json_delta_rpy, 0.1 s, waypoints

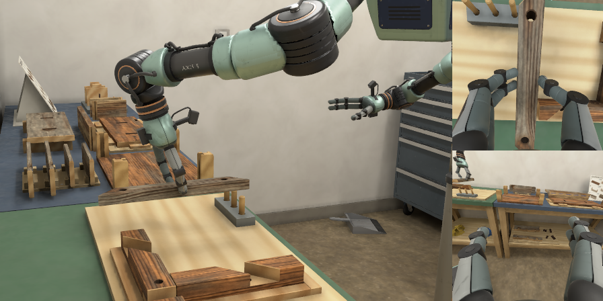R 406 -417 996, 58 80 -16, 81 -56 14, 126, tips 0 -75 146, 12 74 147, -12 74 147. L 347 523 981, -18 -25 -95, -82 57 0, 30, tips 0 24 145, 12 -23 146, -12 -23 146. Base. Camera -324 1312 1304, 56 -79 -24, -82 -58 1

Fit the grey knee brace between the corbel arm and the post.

{"right": {"position": {"x": -1.7, "y": -0.1, "z": 0.5}, "rotation": {"roll": -0.1, "pitch": -0.1, "yaw": 0.0}}, "left": {"position": {"x": -1.6, "y": -0.3, "z": 0.5}, "rotation": {"roll": 0.2, "pitch": -0.2, "yaw": 0.7}, "grip": 0.12, "thumb": {"thumb_x": 0.0, "thumb_y": -26.2, "thumb_z": -11.3}, "index": {"index_x": 0.0, "index_y": 22.8, "index_z": -8.8}, "middle": {"middle_x": 0.0, "middle_y": 21.4, "middle_z": -7.7}}, "base": {"forward": -51.5, "left": 36.1, "turn_left": 0.7}}
